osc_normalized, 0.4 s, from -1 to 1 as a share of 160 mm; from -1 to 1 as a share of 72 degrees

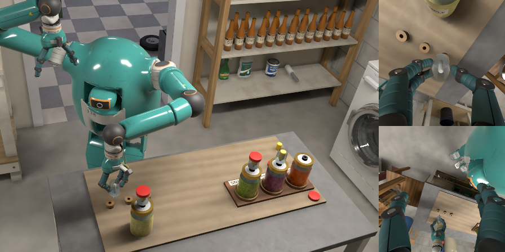R 284 -114 396, 0 0 -100, -85 53 0, 126, tips 0 -75 146, 12 74 147, -12 74 147. L 533 196 127, 0 0 -100, 86 -51 0, 29, tips 0 23 144, 12 -24 146, -12 -22 146. Base. Camera 1516 567 1259, -77 -11 -63, -22 97 10

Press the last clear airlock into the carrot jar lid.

[0.000, 0.000, 0.000, 0.000, 0.000, 0.000, -1.00, 0.000, 0.000, 0.000, 0.000, 0.000, 0.000, 0.000, 0.000, 0.000, -0.071, 0.421, 0.351, 0.000, -0.001, 0.007, 0.78, 0.000, 0.000, 0.000, 0.000, 0.000, 0.000, 0.000, 0.000, 0.000, 0.000, 0.000, 0.000]
